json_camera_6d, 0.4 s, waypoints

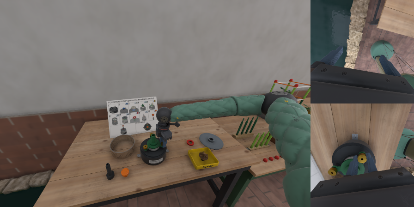R 48 250 685, 0 90 44, 45 39 -80, 24. L -633 220 226, 0 90 44, 98 -9 19, 110. Base. Camera 641, 0 -90 -44
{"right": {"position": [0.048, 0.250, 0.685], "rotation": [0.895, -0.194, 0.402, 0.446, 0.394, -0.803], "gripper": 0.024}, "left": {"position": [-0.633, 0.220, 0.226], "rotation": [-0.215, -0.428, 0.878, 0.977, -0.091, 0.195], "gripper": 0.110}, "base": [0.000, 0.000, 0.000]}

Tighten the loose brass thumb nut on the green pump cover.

{"right": {"position": [0.048, 0.250, 0.686], "rotation": [0.891, -0.198, 0.408, 0.454, 0.392, -0.800], "gripper": 0.036}, "left": {"position": [-0.633, 0.220, 0.226], "rotation": [-0.215, -0.429, 0.877, 0.977, -0.090, 0.195], "gripper": 0.110}, "base": [0.000, 0.000, 0.000]}
